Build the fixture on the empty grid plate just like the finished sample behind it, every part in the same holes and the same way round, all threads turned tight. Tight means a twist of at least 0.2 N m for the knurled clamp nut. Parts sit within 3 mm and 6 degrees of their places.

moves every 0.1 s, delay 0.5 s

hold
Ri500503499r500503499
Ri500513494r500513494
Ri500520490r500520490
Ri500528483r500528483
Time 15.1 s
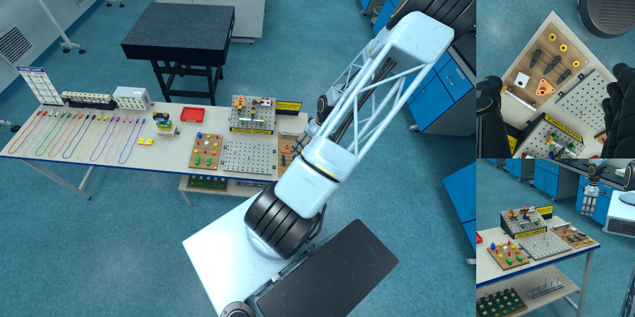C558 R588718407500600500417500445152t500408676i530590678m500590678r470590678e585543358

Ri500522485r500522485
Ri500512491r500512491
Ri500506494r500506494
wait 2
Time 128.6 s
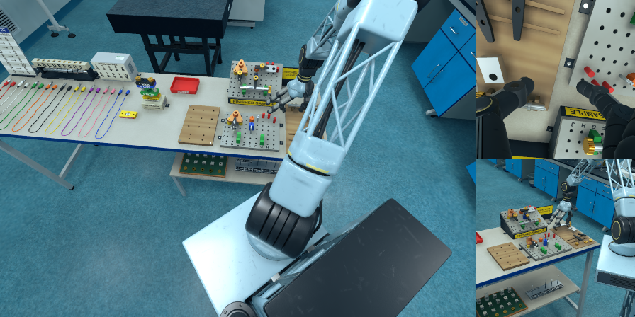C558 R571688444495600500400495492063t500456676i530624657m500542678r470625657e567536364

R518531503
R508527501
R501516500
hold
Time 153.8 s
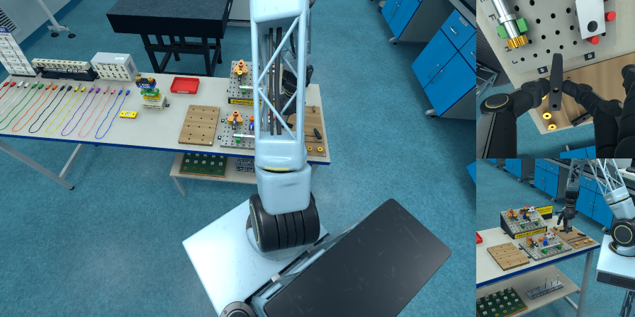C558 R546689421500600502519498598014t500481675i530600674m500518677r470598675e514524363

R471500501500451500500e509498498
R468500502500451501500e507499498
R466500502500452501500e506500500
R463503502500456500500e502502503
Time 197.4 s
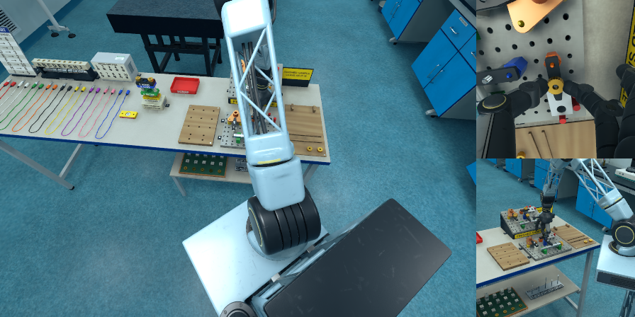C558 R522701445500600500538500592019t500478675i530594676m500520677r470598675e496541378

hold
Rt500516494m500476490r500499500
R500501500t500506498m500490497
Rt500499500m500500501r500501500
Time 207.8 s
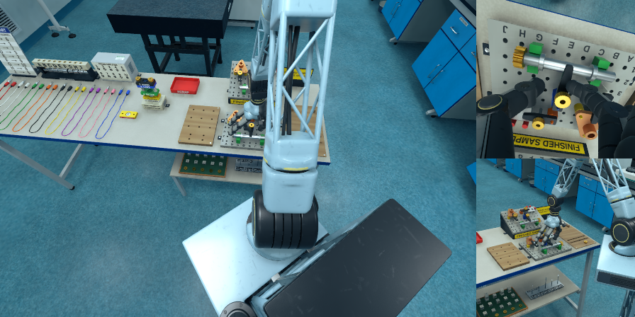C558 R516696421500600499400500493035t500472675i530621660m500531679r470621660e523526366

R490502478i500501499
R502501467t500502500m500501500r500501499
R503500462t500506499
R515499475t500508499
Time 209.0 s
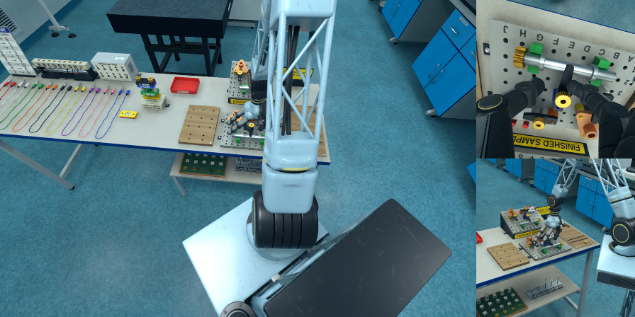C558 R516696421500600499400500493036t500472676i530625657m500531678r470624657e522526366

R489502478m500501500
R502501467
R503500461t500506499
R515499474t500509499
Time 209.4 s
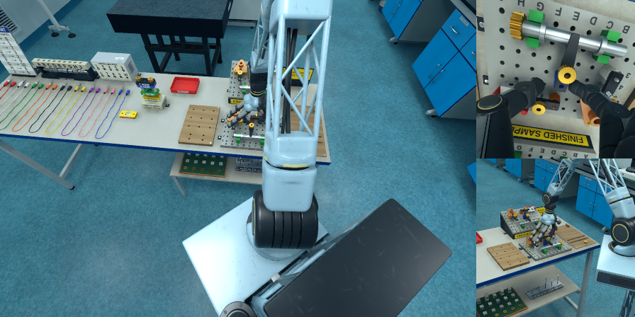C558 R510696429500600500400500494032t500471676i530625657m500526678r470624657e519528368

R531500495
R528502516t500502500
R510502529t500499500
R497500532
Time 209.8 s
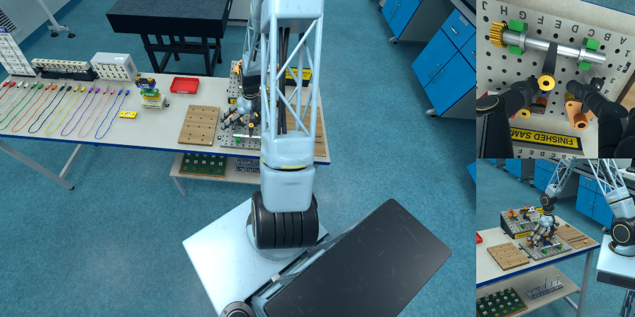C558 R508696420500600500400500493039t500465677i530625657m500527678r470624657e516525364

R496498532
R485499518m500492499e486505507
R470499503m500494499e478501502
R472500488m500498500e481497496
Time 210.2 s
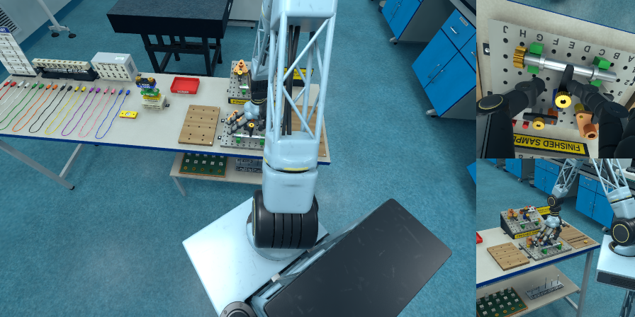C558 R516696421500600499400500493036t500472676i530625657m500531679r470624657e523526366

R490502477e491494492
R502501467m500501500
R503500462t500506499
R515499475t500508499
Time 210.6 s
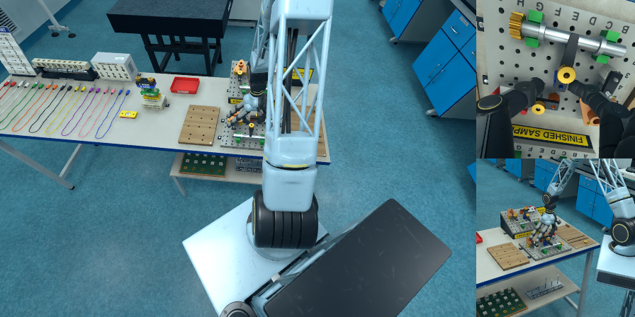C558 R511696429500600499400500494034t500471676i530625657m500527678r470624657e518528368

R531500494t500506499
R528502515t500502500
R510502529
R497500532t500499500
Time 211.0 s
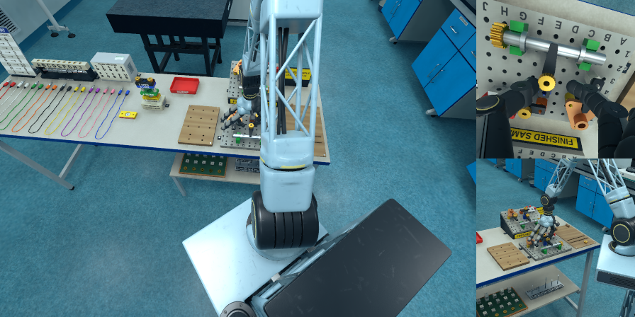C558 R508696420500600500400500493038t500465677i530625657m500527678r470624657e516525364

R496498533m500496499
R485499519m500491498
R470499503
R472500487m500498500
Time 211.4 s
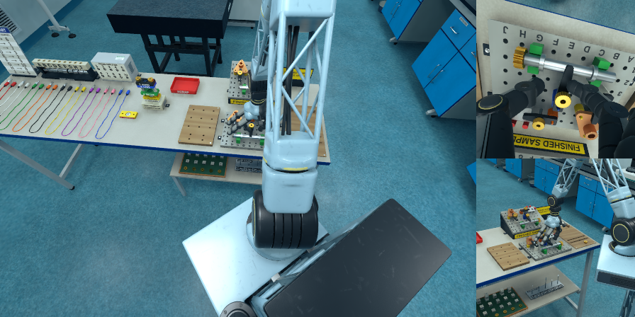C558 R516697421500600499400500493037t500472676i530625657m500531679r470624657e522526366

R489502477
R501501468m500501500
R503500462t500506498m500501500
R515499475t500509498
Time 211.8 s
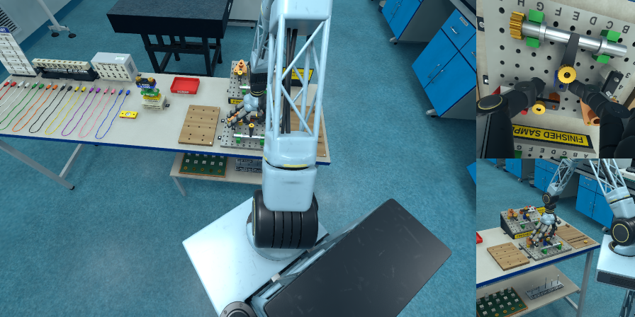C558 R512696429500600499400500494033t500471676i530625657m500527678r470624657e518528368

R531500494
R528502516t500502500
R510502529t500499500
R497500532
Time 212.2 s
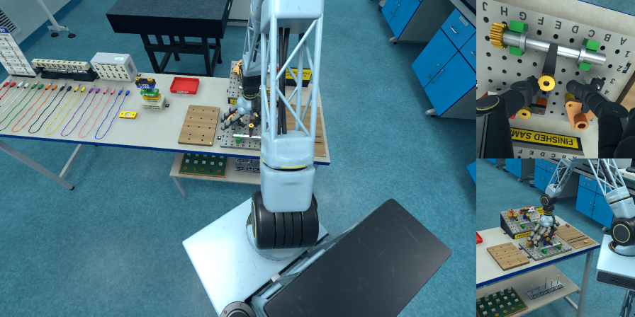C558 R508696419500600500400500493037t500467677i530625657m500527678r470624657e517525364

R499498533
R503499520m500491499
Rm500492499
Rm500498500
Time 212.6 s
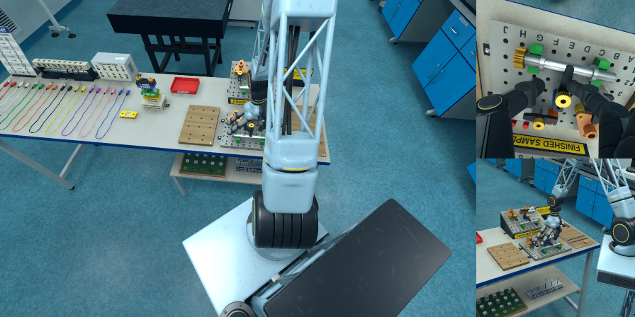C558 R516697421500600499400500493036t500472675i530625657m500531678r470624657e523526366

hold
hold
R481499498m500501500
R466498495
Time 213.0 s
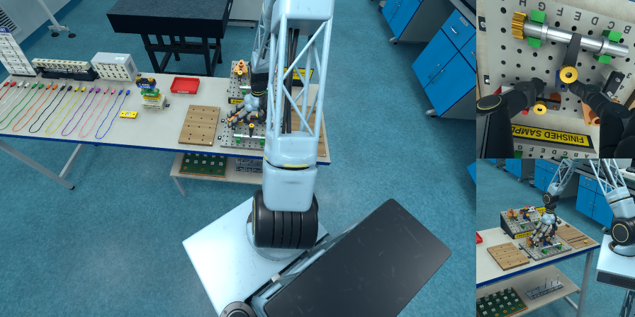C558 R516696430500600500400500494032t500471675i530625657m500526678r470624657e523529369

R470500487
R490502478
R502501467t500503500e496490488
R503501462t500507499e499489485
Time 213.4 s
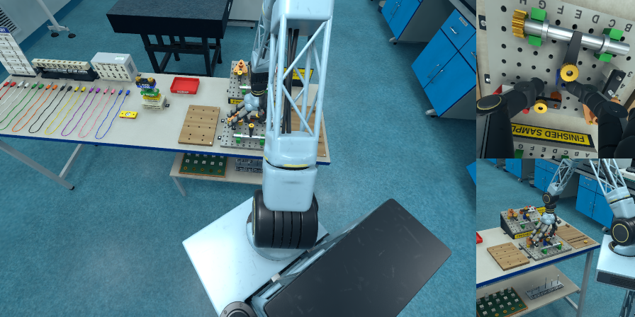C558 R516696430500600500400500494032t500471675i530625657m500526678r470624657e522528368

R514499475t500509499e510492490
R531500494e520498497
R528501516t500501500
R510503529
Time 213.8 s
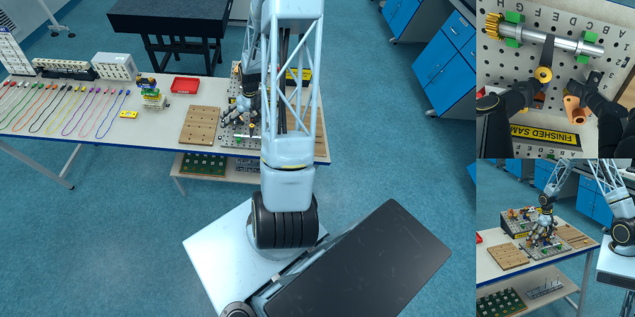C558 R508696422501600500400501493039t500464677i530625657m500527678r470624657e516526365

R497501533
R496498532
R485498519m500492498
R469499503
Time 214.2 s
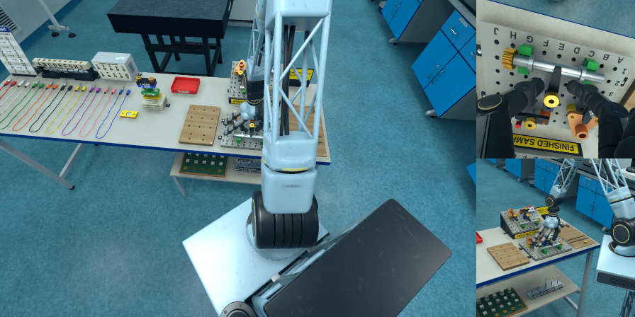C558 R515696417500600500400500494032t500472676i530625657m500527678r470624657e522524363

R471501488m500498500
R489502477m500501500
R502501467
R503501461t500506499m500501500
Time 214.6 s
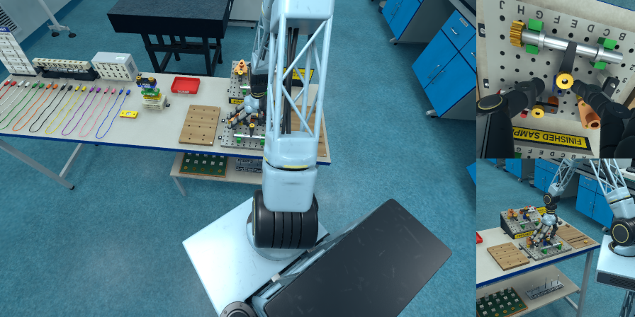C558 R515696429500600500400500494035t500471676i530625657m500529679r470624657e521528368

R514500475t500509498
R530500494
R528501516t500502499
R511502529
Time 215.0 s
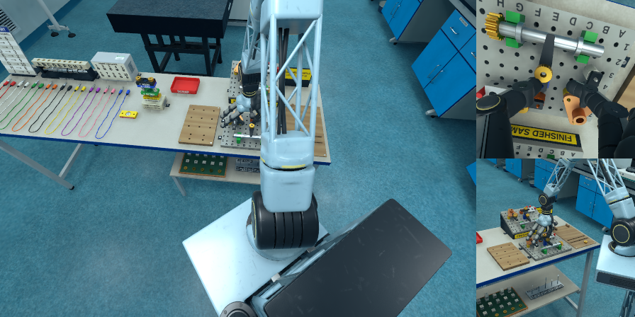C558 R508696424501600500400501493039t500464677i530625657m500526678r470624657e516526365

R498501532t500499500
R497498531m500496500
R489498517t500499501m500492499
R477499502
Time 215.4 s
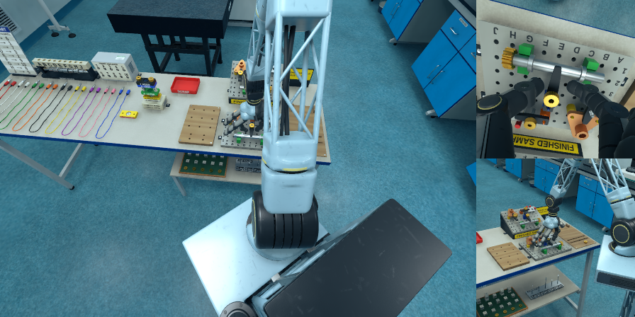C558 R516696419500600500400500494032t500472675i530625657m500527678r470624657e522524363

R478501488m500498499
R490502479
R502501472m500501500
R505500467
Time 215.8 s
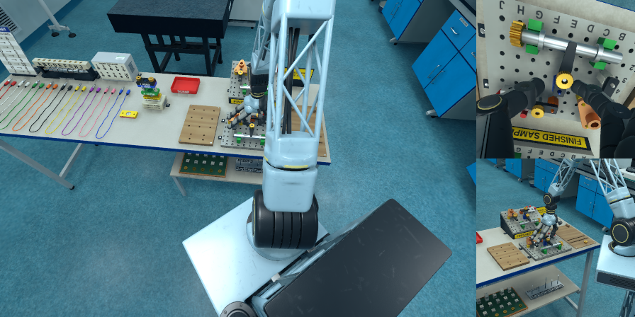C558 R515696429500600500400500493035t500471675i530625657m500530679r470624657e522528368

R514498477t500504499
R524499493t500502499
R520501513
R507502528
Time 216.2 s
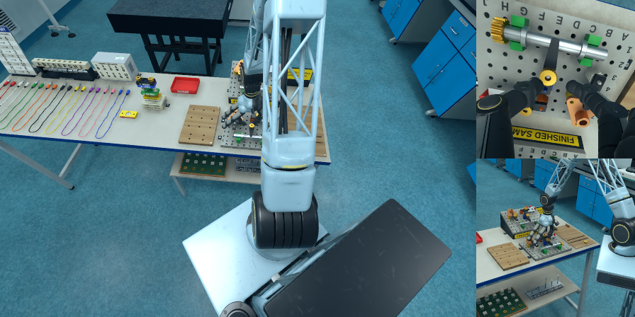C558 R509696422500600500400500494035t500468677i530625657m500526678r470624657e518526365

R498501532e498511514
R498498532e495509511
R493498518m500492498
R485499502m500493498
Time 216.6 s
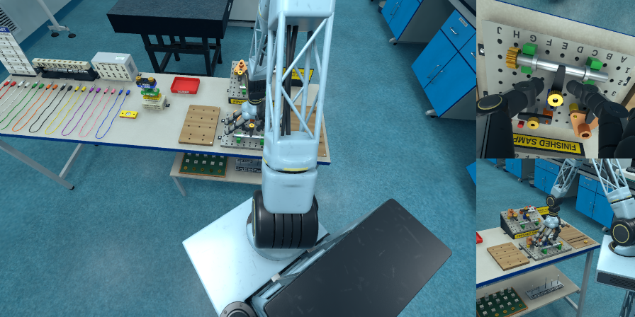C558 R516696419500600500400500494033t500471676i530625657m500527678r470624657e522524364

R486501488m500498500
R495503482501498500500
R501502486500487500500
R501501493500475500500m500501500
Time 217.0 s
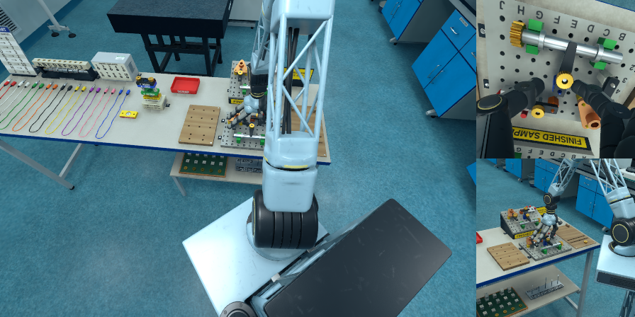C558 R515695429500600499400500494034t500471676i530625657m500528678r470624657e522528368

R500500499500469500500
R500501500499470501500
R501501500497481505500e525505505
R502502501495492509500
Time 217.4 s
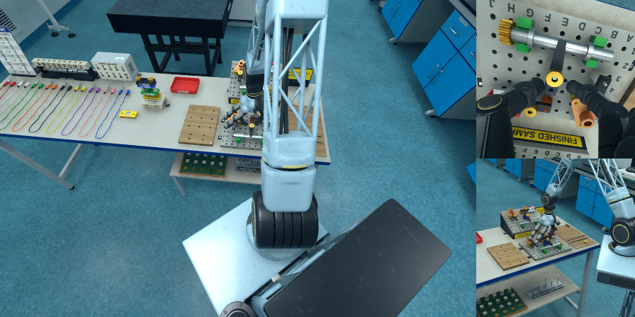C558 R512696424500600500400500491032t500471676i530625657m500526678r470624657e520527366

R502501502496499508500
hold
hold
R499500499
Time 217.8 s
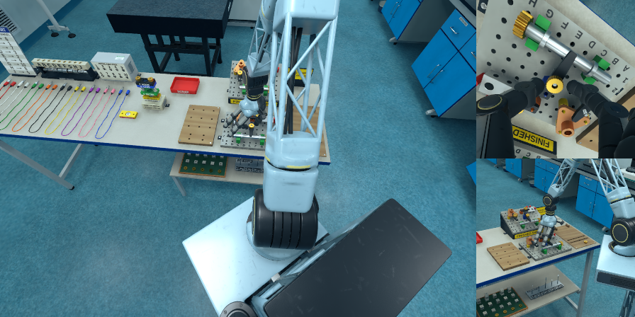C558 R511696424499600499412499452033t500471676i530625657m500527678r470624657e528527367

hold
hold
R501500499t500501500m500499500
R502501499t500504500m500495500
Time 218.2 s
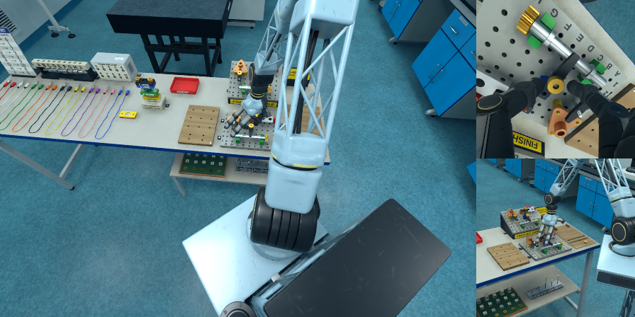C558 R512697424491599495414490450033t500471676i530625657m500527678r470624657e535529368

hold
R501500500500502500500t500504500m500495500
R500500500500508500500t500504500m500495500
R500500500500515500500t500504500m500499500
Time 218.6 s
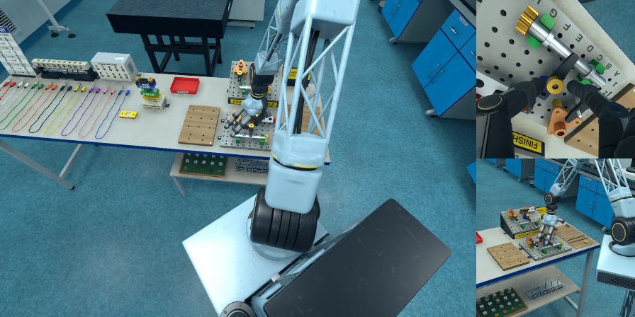C558 R512697424491599495414490450033t500471676i530625657m500527678r470624657e536529368

R500500500500519500500t500504500m500501500
R500500500500520500500t500503499i500499501m500493498r500499501
R500500500500520500500t500510496i500494505m500480492r500494505
R499499500500519500500t500517493i500493506m500468486r500493506
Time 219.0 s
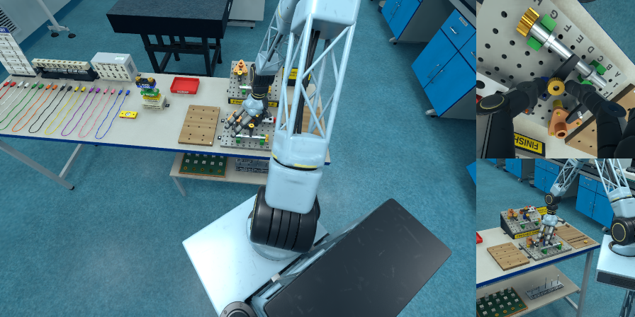C558 R513697424491599495413490452025t500475676i530625657m500523678r470624657e535529368

R500499500500519500500t500519492i500493506m500467485r500492506
R500499500501520500500t500519492i500492506r500492506
R501499500501520500500i500492506r500492506
R500499500500520500500t500519492i500492506r500492505
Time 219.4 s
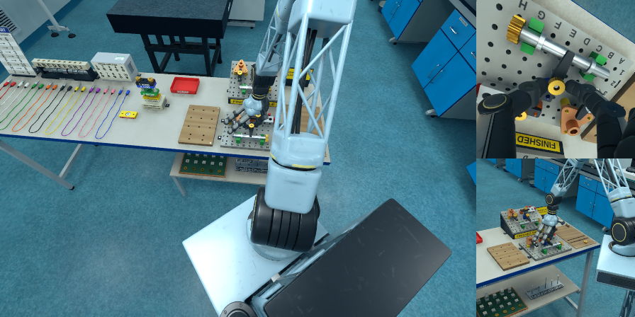C558 R513697424490599497403490476023t500477676i530624657m500523678r470624657e532528368

R501499501500520500500i500492505r500492505
R501499501500519500500i500492505r500492505
R501499500501519500500r500492505e487497497
R500499500500520500500i500494503r500492505
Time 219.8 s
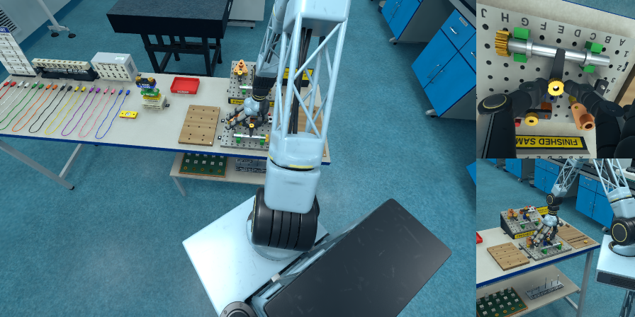C558 R512697423490599501401490507020t500478675i530614666m500521678r470613666e529527367

R501498500500520500500i500495503r500492504
R501499501500520500500
R501499501501519500500i500496502
R501498500501518500500i500498501r500498501
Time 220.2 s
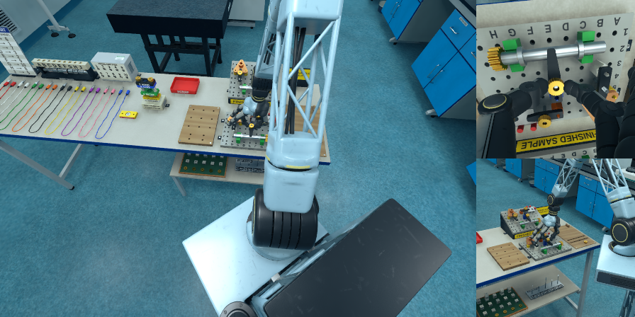C558 R512697423490599503406490534020t500478675i530605672m500521678r470604672e525526366

R501498500500512500500
R501499501i500499500
hold
hold
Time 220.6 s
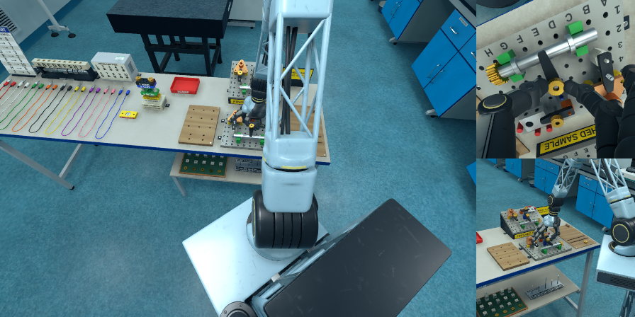C558 R512697423491599505418490556020t500478675i530600674m500521678r470596676e520526365

R500500500500500500500i500497501
hold
hold
hold
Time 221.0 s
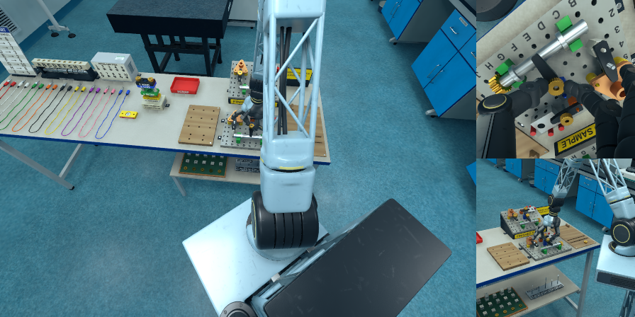C558 R512697423492599507427490567020t500478675i530597675m500521678r470595676e518525365

R500500500
hold
hold
hold
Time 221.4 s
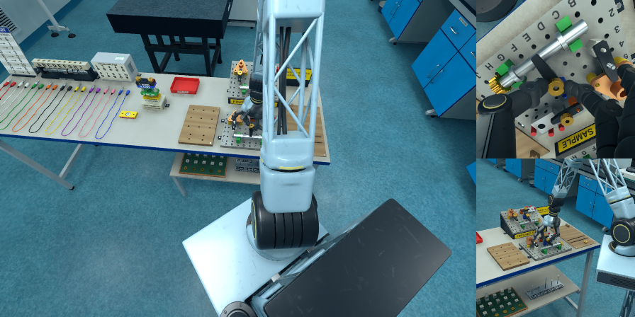C558 R512697423492599507427490567021t500477675i530595676m500522678r470595676e518526365

Rm500470486
Rt500509497m500485495
Rt500499500m500499500
Rm500501500
hold
Rt500499500
Rt500499500m500501500
Rt500495500i500504498m500505500r500504498
Rt500493500i500516492m500506500r500516491
Rt500494500i500517491m500504500r500519489
Rt500497500i500516490r500519488
R500499501498500497500i500513490r500515489
R499498502494499493500i500513490r500511492e475504503
R498498502494489492500r500507494
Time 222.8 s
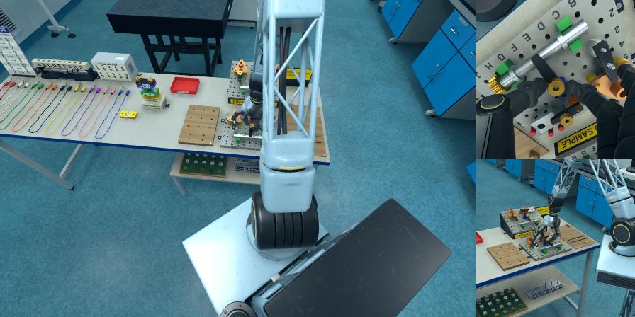C558 R512697423492599507427490567031t500472675i530600674m500527678r470600674e518526365

R500499501497472495500
R502500500499460498500i500501499r500502498
R502500500500456500500r500504496
R499500500500456500500
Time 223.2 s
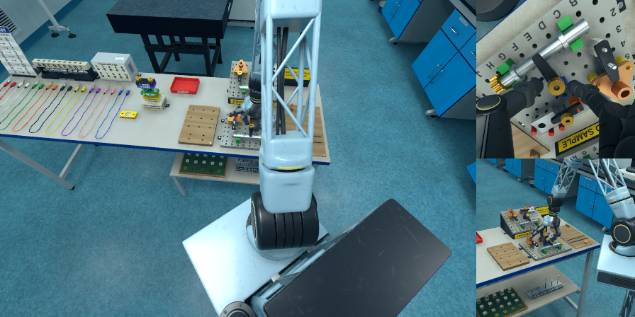C558 R512697424496600503426495567036t500470676i530619662m500528678r470621660e513526365

R500500500500456500500i500502498
R500500500500456500500i500503497
R500500500500456500500
R501500500498467503500e525504503
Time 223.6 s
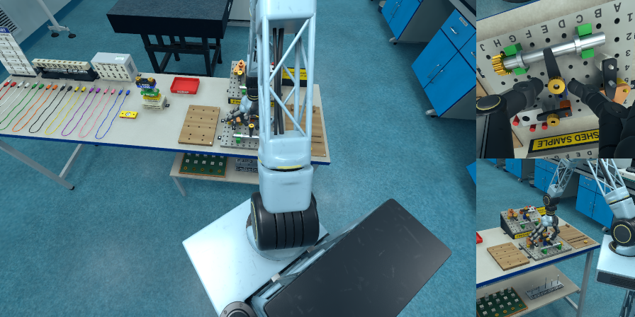C558 R512697424500600500402500518036t500470676i530623659m500528678r470622660e516527366

R502501500496483508500e532507505
R502501501495496509500i500504496
hold
hold
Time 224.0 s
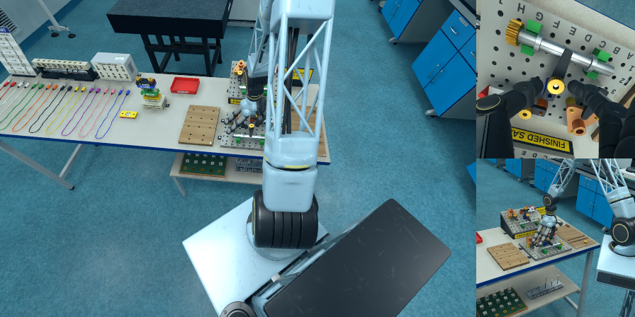C558 R512697424500600500407500464036t500470676i530622659m500528678r470622660e525527367

hold
hold
R500500500t500501501i500503498m500497500r500503497
R498499499t500504501m500494500
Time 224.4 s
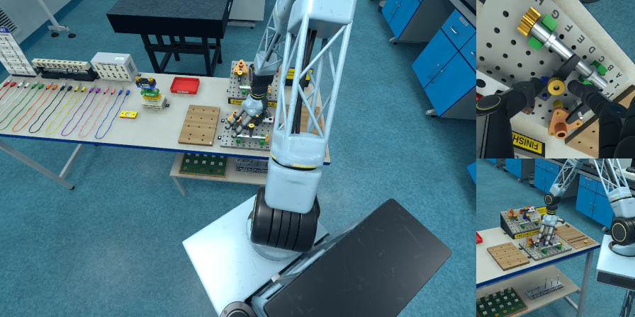C558 R512697424492600495414490450036t500470676i530622659m500528678r470622660e534529368

Rt500505500
R499499500500501500500t500506500m500494500
R500500500500508500500t500506500m500494500
R500500500500515500500t500506500m500494500
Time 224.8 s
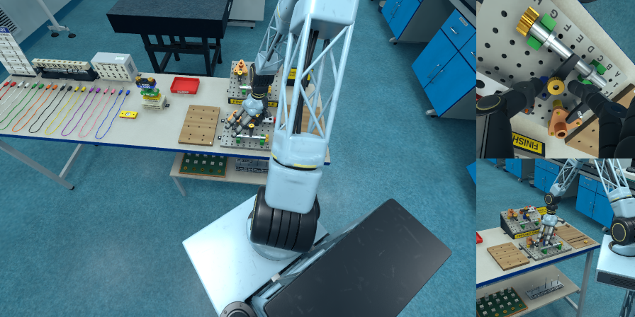C558 R512697424491599495414490451035t500470676i530623659m500528678r470621660e535529368

R500500499500519500500t500500499m500498500
R500500499500520501500t500508497i500497502m500488495r500502498
R500500499501520500500t500516493i500493506m500477489r500499501
R500500500501520500500t500522491i500493506m500469485r500495504
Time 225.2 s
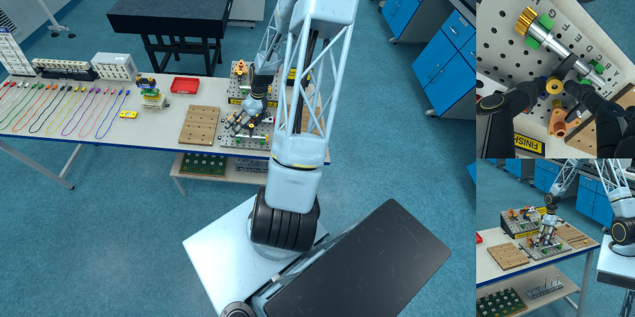C558 R512697424491599495412490454023t500475676i530624657m500521678r470621661e534529368

R500499500500520500500i500492506r500493505e488496497
R500499500500520500500i500492506r500492506
R500499499500519500500i500492506r500492506
R500499499500519500500i500492505r500492505
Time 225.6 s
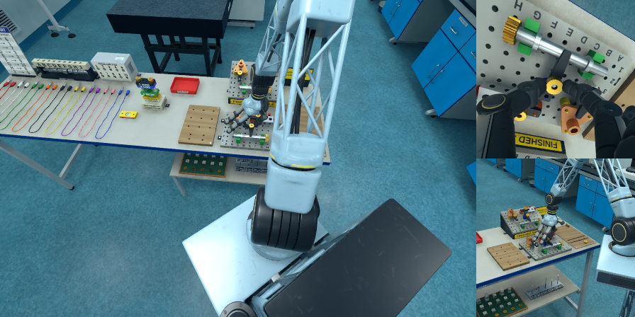C558 R512697424490599498403489480019t500476676i530622659m500519678r470619662e532528367

R500499499500520500500i500492505r500495503
R500499499500520500500i500492505r500498501
R500499499500519500500i500492505r500496502
R500499499500519500500i500492504
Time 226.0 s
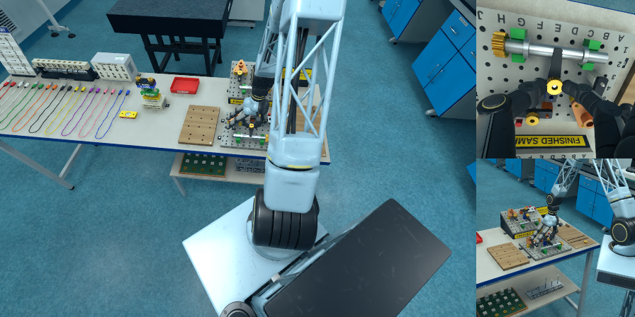C558 R512697424490599501401490507018t500477675i530612666m500518678r470612668e527527366

R500499499500520500500
R500499499500520500500i500496502r500496502
R500499499500520500500i500497501m500470485r500496502
R499499499500518500500
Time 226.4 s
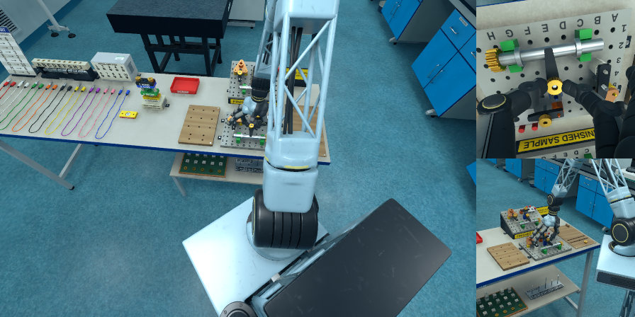C558 R512697424490599504408490537018t500477675i530602673m500518678r470604672e523526366

R499498499500512500500i500498501r500496501
hold
R500499499r500497501
hold
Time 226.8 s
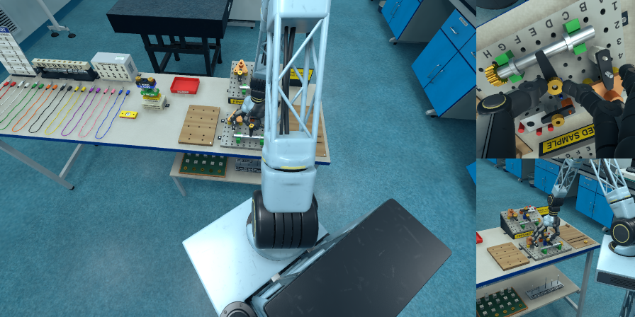C558 R512697424492599506422490562018t500477675i530596676m500518678r470600674e519526365

hold
Rt500510497m500484494
Rt500501500m500499500r500501500
Rt500499500m500501500
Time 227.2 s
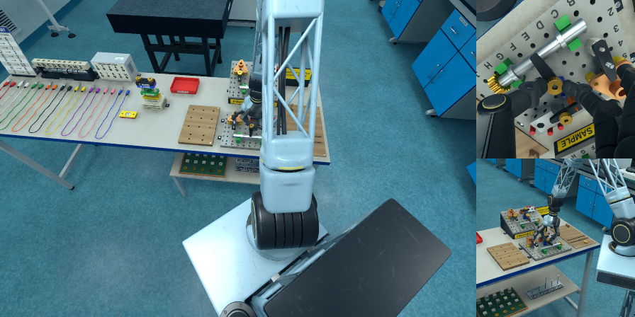C558 R512697424492599507427490567018t500477675i530595676m500518678r470596675e517525365

hold
Rt500499499m500500499
hold
Rt500495500i500502499m500504500r500501499
Rt500492500i500516492m500508500r500514492
Rt500494501i500519489m500508500r500520488
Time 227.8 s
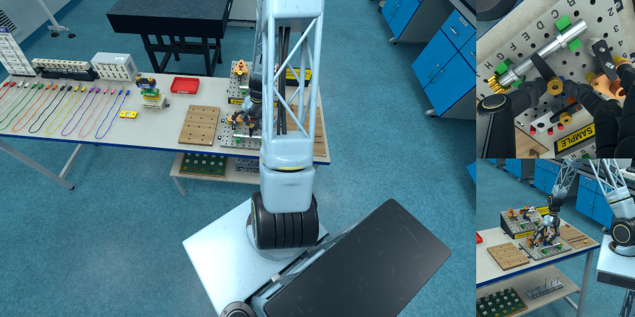C558 R512697424492599507427490567023t500475675i530595676m500521678r470597676e517525365

Rt500498500i500516490m500504500r500519488
Ri500512491r500515489
Rt500501500i500512490r500510492
R499500500498500498500i500510492
R498500501494500494500e474505503
R497500501494491492500r500502498
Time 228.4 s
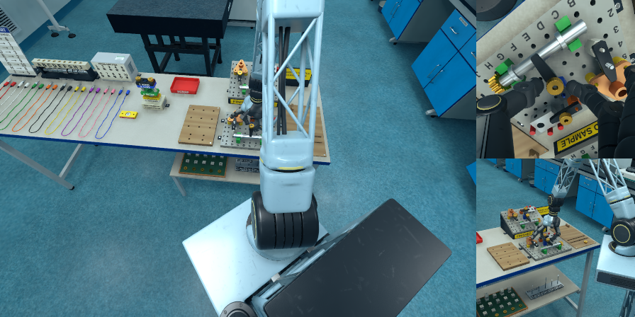C558 R512697424492599507426490567036t500469676i530610669m500528678r470611667e517525365

R498500501497474494500
R501499500499461498500
R502499500500456499500
R500500500500455500500
